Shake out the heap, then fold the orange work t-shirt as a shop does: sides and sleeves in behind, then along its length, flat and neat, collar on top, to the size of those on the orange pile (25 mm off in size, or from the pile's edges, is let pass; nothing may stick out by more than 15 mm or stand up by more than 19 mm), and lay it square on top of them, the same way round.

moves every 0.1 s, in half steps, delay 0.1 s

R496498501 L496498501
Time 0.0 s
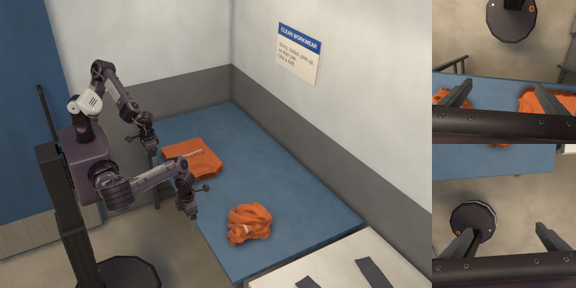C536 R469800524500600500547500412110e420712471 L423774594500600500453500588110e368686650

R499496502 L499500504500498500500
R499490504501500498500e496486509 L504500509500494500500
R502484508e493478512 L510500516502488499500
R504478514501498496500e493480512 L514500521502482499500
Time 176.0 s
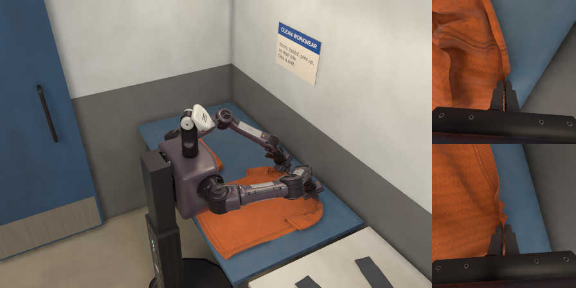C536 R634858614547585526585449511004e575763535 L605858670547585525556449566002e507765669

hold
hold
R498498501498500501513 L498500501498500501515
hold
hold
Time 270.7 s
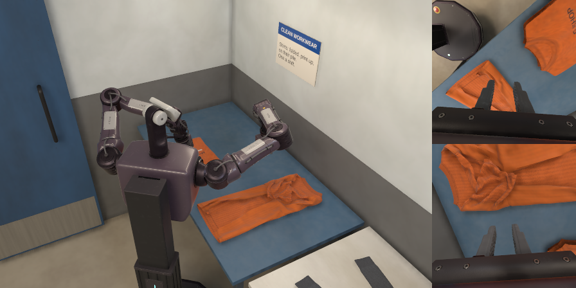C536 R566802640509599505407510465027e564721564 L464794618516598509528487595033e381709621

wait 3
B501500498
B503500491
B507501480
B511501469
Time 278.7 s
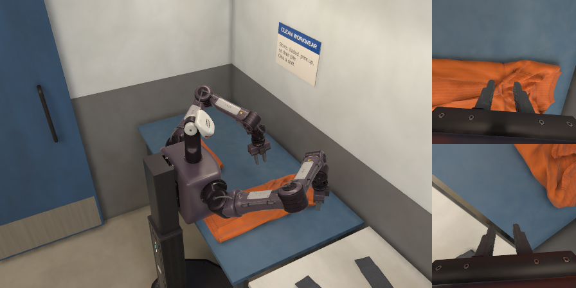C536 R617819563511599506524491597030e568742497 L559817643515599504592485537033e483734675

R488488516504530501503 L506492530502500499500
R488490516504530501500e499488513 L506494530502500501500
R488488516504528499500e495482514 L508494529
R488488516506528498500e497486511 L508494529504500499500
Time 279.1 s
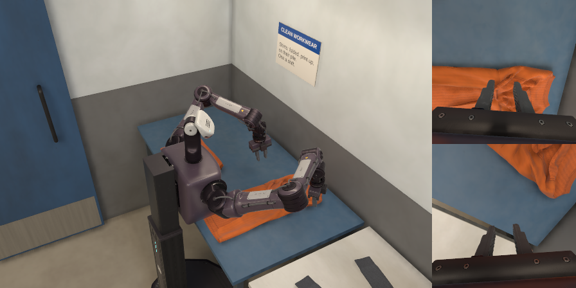C536 R615817567513599507546488588030e568741498 L560816650515599506592484536033e483734676

R488488516506528500500e501494510 L506494530
R489490513504526501500 L505494526502502499500
R490492511504522499500 L504494522
R492494508502518499500 L503496518502500499500
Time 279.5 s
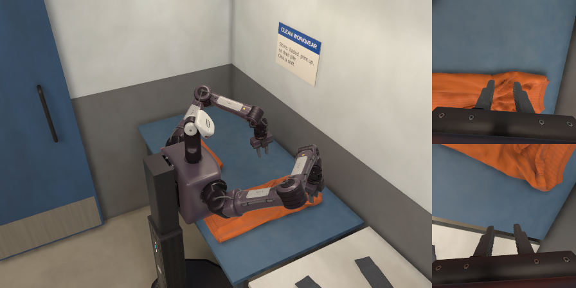C536 R613815570514599508563484576033e568739499 L562815656515599507592483536033e482734676

R493494506502512499500 L501496512
hold
hold
hold
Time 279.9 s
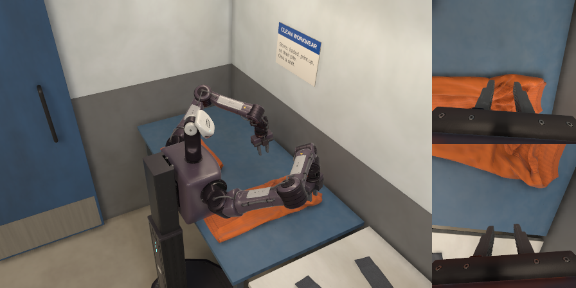C536 R612814572516598508570483569033e568739500 L563814659515599508592483535033e482734676

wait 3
L498498499
R498498499
hold
hold
R501506510501498502500 L506502498500502500500
R502512522501496502500 L512506499500506500500
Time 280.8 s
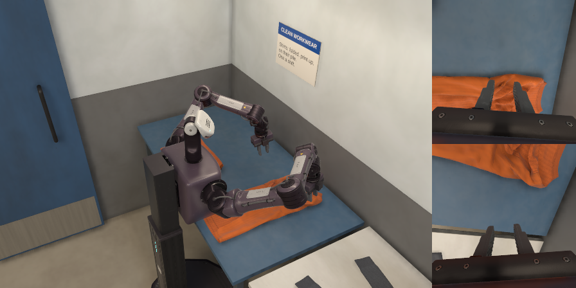C536 R612814571516598508570483569033e568739499 L563814659515598508592483535033e482734676

R505520534499492502500 L520512499498508499500
R508528546499490504500 L528516497496510499500
R510534555502488506500 L536518495495512497500
R510538562502486506497 L540520496497514497500
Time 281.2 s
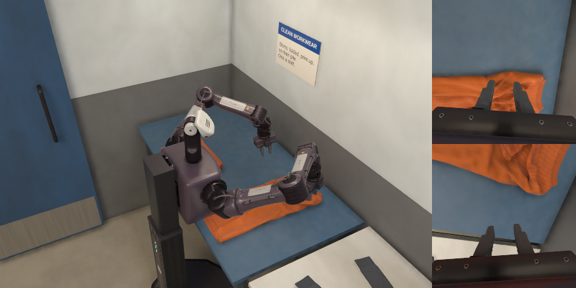C536 R614819579512599509567485573033e571740507 L568817658516599506594483530033e486735675

R510538563499486504500 L542520493497516497500
R510538563499486504500 L542520493495516497497e535512483
R510538563502484506500 L540518496495514497500
R510538562502484506500 L540518494495514497500
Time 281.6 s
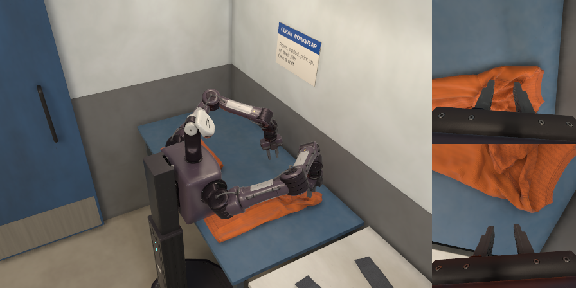C536 R617828593507599509559489580033e574744523 L578822657518598501596482520033e493738672

R508536554501488504500 L538518494497514497500
R506530548501490504500 L530516496497512497500
R505520536501492502500 L522510496497508497500
R502512524501494502500 L514506496499506498500
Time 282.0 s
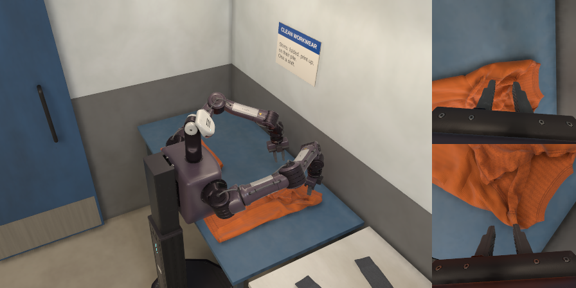C536 R619836605501599510551491586030e574750538 L587826656519598496598481510030e499742669

R501506510 L505502497
hold
L498498499
hold
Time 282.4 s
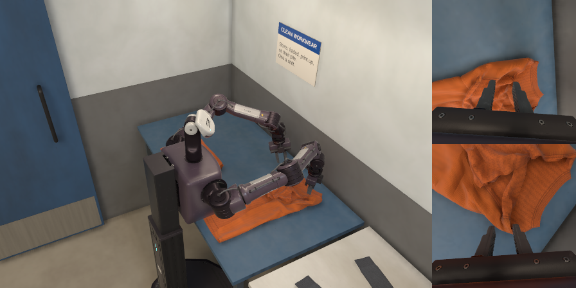C536 R620838609500599510549491587030e574752543 L589827656520598495598481508030e501743668

hold
hold
R497502503499504498500
R496508509499508498497
R493516514499514498500
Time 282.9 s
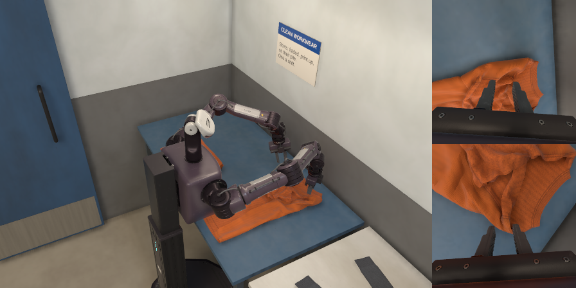C536 R620838609500599510550491586030e574752543 L589827656520598495598480508030e501743668

R495520520499518498500
R494524524499522496500
R493526527499526496500
R493528527499528496500
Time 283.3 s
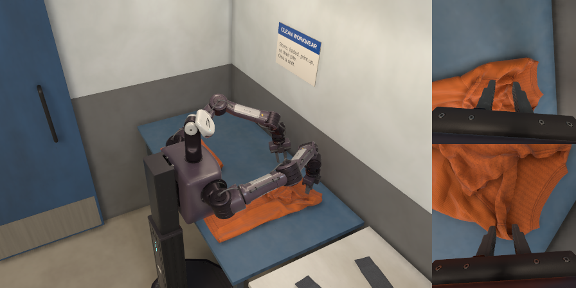C536 R619843614503600509561491579027e573756547 L589827656520598495598480508030e501743668

R493530527501524496500
R493536514501514498500
R494542502499506498500
R495542497
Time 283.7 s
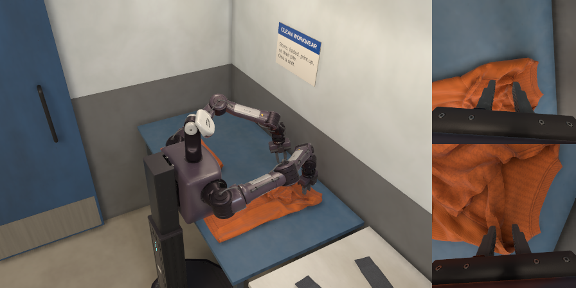C536 R618850619507599508573489567027e573762553 L589827656520598495598480508030e501743668

R495536495500500500500
R495526495
R497516497
R497506497
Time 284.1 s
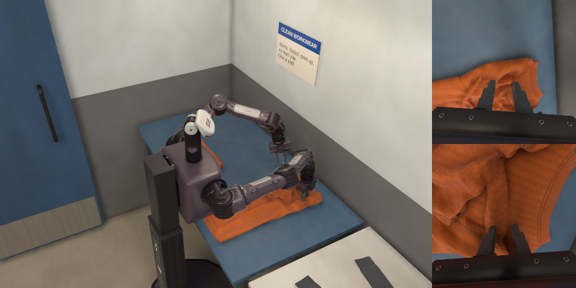C536 R618859619507599508574490567027e573766553 L589827656520598495598480508030e501743668

hold
hold
hold
R498502499500500500494
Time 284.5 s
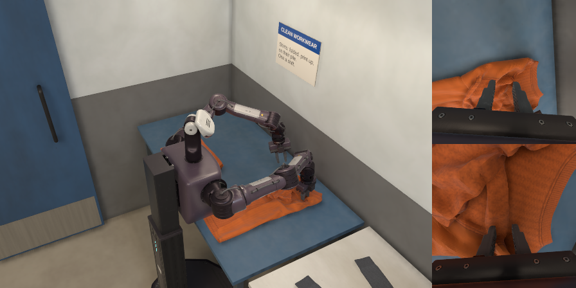C536 R618860619507599508573489567027e573767553 L589827656520598495598480508030e501743668

hold
hold
hold
R498500499500500500496
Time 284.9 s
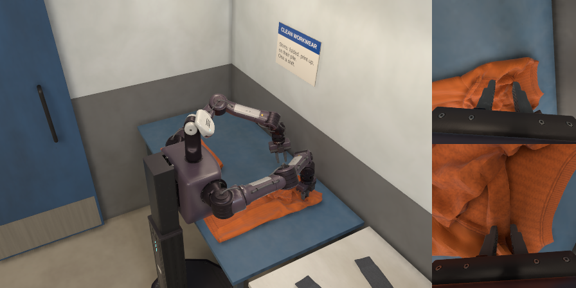C536 R618860619507599508574490567021e573767554 L589827656520598495598480508030e501743668

R500500500
R500500500502500499496
R502500499
R502498501
